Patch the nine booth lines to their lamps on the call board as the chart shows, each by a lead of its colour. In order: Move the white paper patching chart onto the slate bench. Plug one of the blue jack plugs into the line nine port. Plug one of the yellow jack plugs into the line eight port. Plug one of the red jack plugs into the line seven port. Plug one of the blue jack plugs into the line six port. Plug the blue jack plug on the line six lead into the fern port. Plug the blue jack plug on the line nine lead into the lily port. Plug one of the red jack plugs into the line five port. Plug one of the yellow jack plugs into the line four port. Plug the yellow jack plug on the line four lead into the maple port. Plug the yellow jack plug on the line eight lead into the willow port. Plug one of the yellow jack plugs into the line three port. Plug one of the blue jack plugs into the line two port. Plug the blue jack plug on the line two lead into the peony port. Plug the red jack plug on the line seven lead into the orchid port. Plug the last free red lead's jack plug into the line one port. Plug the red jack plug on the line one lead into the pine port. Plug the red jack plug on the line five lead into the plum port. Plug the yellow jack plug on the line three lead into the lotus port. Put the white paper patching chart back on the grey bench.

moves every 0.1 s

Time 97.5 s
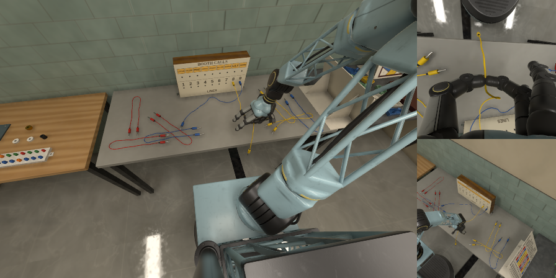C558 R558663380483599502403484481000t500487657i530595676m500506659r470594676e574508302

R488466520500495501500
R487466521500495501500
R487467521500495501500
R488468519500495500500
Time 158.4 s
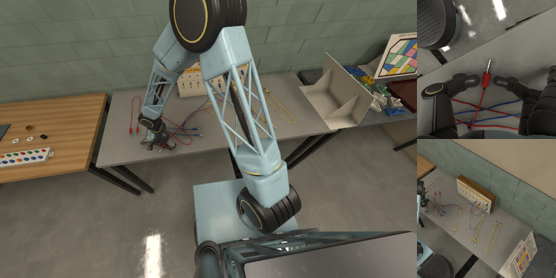C558 R431694359495600501406495534026t500475657i530625657m500524660r470625657e497530338

R499502499
Rt500503501m500495500
Rt500502501m500495500
Rt500502501m500495500
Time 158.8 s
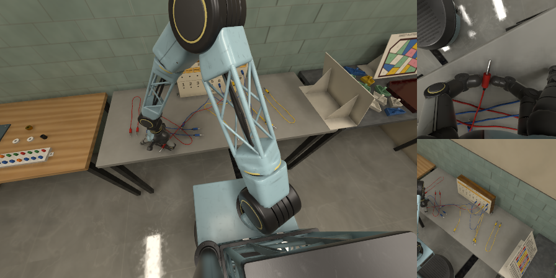C558 R431694358495600501406495534016t500478657i530625657m500518660r470625657e497530338

Rt500503501m500495500
Rt500503501m500495500
Rt500499501m500499500
Rt500501499i500498502m500495497r500498501
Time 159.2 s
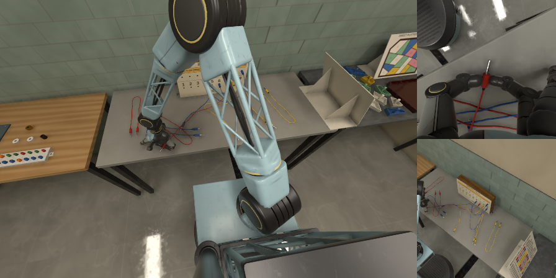C558 R431694358495600501406495534011t500480658i530625657m500514661r470625657e497530338

R500499500t500504497i500495504m500490494r500495505
R500496500t500507496i500493506m500487492r500492507
R500492500i500492506m500489494r500492506
R500490500t500508497i500492506m500488494r500492506
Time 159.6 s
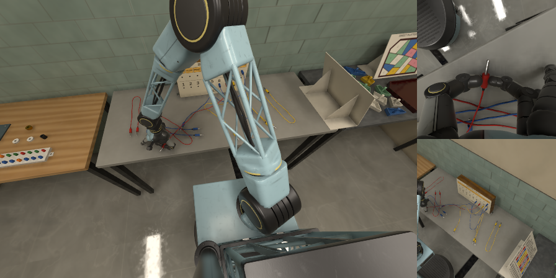C558 R431693358495600501406495534009t500480656i530618662m500512659r470618663e498530337

R500489500i500492506r500492506
R500489500i500492505r500492505
R500492500i500492505r500492505
Ri500492505r500492505
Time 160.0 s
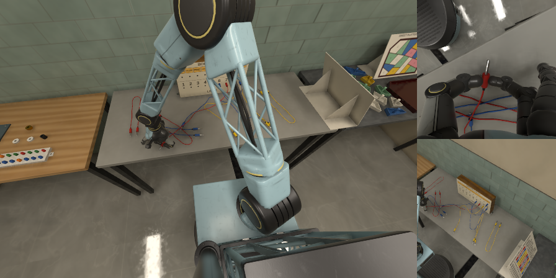C558 R431689358495600501406495534008t500481657i530609668m500513660r470607670e500527336

Ri500493504r500492505
Ri500493504r500493504
R501499501i500493504r500496502
R504492503500498501500
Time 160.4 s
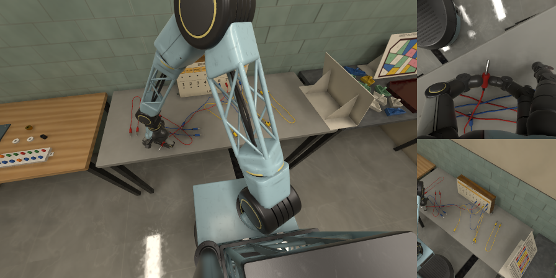C558 R431688358495600501406495534008t500481657i530601673m500513660r470600675e500527336

R508482506500496501500i500494503r500498500
R513469510500494501500
R517459513500492501500r500497501
R519453515500491501500r500497501
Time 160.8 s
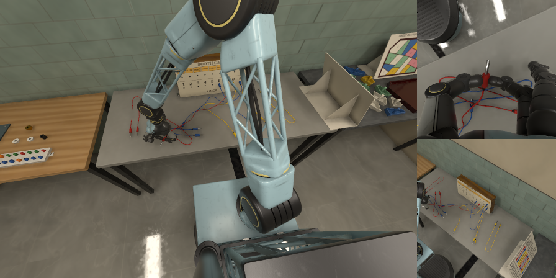C558 R436677362493600501404493526008t500481657i530595676m500513660r470597675e511521333

R521452516500491501500
R521452516500491501500
R522452516499490501500
R526454516499490501500
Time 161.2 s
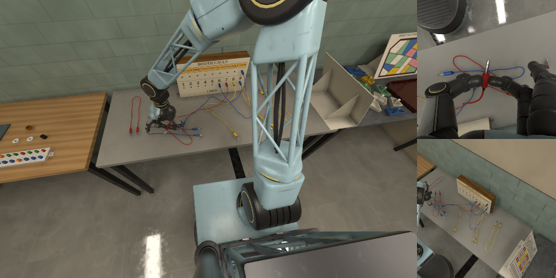C558 R444657368491600501401491513008t500481657i530595676m500513660r470595676e527513325

R531457516499490501500
R537463515499491501500e522485467
R542468514499491501500e518486465
R546474513500490501500e518488469
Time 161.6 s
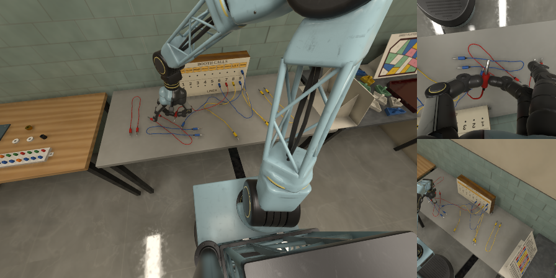C558 R459641374489599499401489499008t500481657i530595676m500513660r470595676e537507312

R550480513500490501500
R553491511499490501500
R553501509499490501500
R553510508499490500500
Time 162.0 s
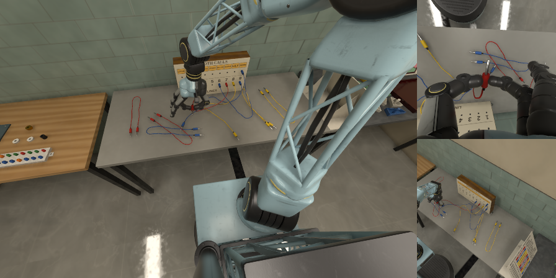C558 R480636379487599498402487484008t500481657i530595676m500513660r470595676e545504302

R553514506499491500500
R553517505499491500500
R551519505500491501500
R546524503500490501500
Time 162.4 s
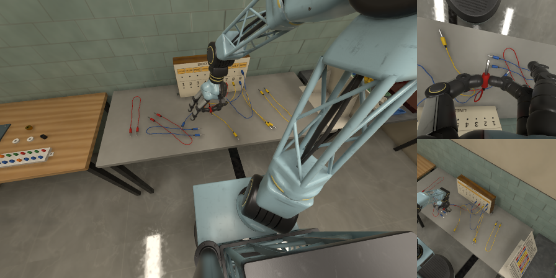C558 R502643381486599495405485471008t500481657i530595676m500513660r470595676e550504302

R538530500500490501500
R525539494499490500500
R513546490499491500500
R504551487500491500500
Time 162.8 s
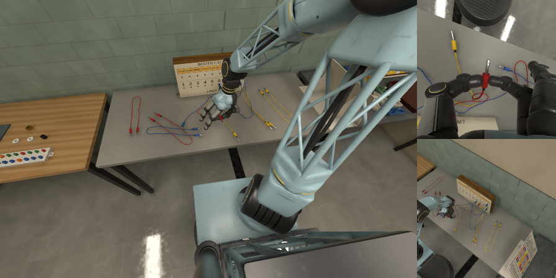C558 R513659379486599491411483458008t500481657i530595676m500513660r470595676e558508313

R501551486500491501500
R500550485500491501500
R501548487500491500500
R500542490500494500500
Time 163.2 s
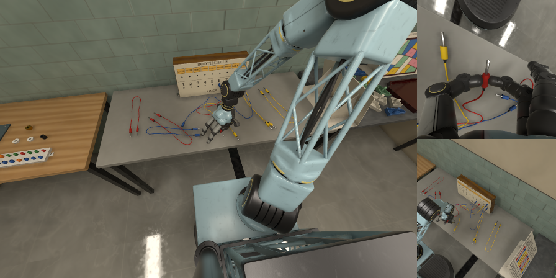C558 R514680373486598489417482446008t500481657i530595676m500513660r470595676e562517330

R500535494500496500500
R500526497
R500519499
R500510500
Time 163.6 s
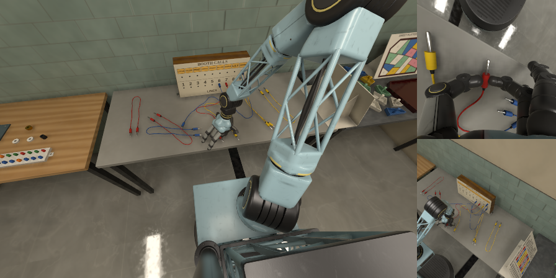C558 R514692372486598488419482444008t500481657i530595676m500513660r470595676e562523340

hold
hold
hold
R500499500t500506497m500491495
